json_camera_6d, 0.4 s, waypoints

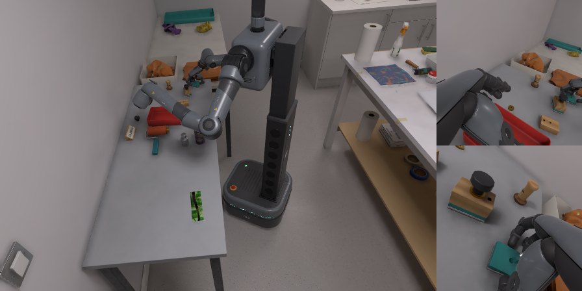R -152 -415 1866, 9 72 68, -100 5 8, 29, tips 17 15 108, 27 77 109, 6 44 74, -13 40 66. L -316 -253 1457, 53 8 84, 75 43 -51, 96, tips 17 13 122, 29 -106 123, 6 -107 125, -18 -107 121. Base. Camera 1873, -6 -72 -69
{"right": {"position": [-0.152, -0.415, 1.866], "rotation": [-0.024, 0.688, -0.726, -0.996, 0.047, 0.077], "gripper": 0.029, "thumb": [0.017, 0.015, 0.108], "index": [0.027, 0.077, 0.109], "middle": [0.006, 0.044, 0.074], "ring": [-0.013, 0.040, 0.066]}, "left": {"position": [-0.316, -0.253, 1.457], "rotation": [0.402, -0.900, -0.168, 0.747, 0.428, -0.508], "gripper": 0.096, "thumb": [0.017, 0.013, 0.122], "index": [0.029, -0.106, 0.123], "middle": [0.006, -0.107, 0.125], "ring": [-0.018, -0.107, 0.121]}, "base": [0.000, 0.000, 0.000]}

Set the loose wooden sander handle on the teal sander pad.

{"right": {"position": [-0.157, -0.450, 1.825], "rotation": [0.010, 0.685, -0.728, -0.995, 0.077, 0.058], "gripper": 0.029, "thumb": [0.017, 0.015, 0.108], "index": [0.027, 0.078, 0.109], "middle": [0.006, 0.044, 0.074], "ring": [-0.013, 0.040, 0.066]}, "left": {"position": [-0.316, -0.253, 1.457], "rotation": [0.402, -0.900, -0.168, 0.747, 0.428, -0.508], "gripper": 0.096, "thumb": [0.017, 0.013, 0.122], "index": [0.029, -0.106, 0.124], "middle": [0.006, -0.107, 0.125], "ring": [-0.018, -0.107, 0.121]}, "base": [0.000, 0.000, 0.000]}
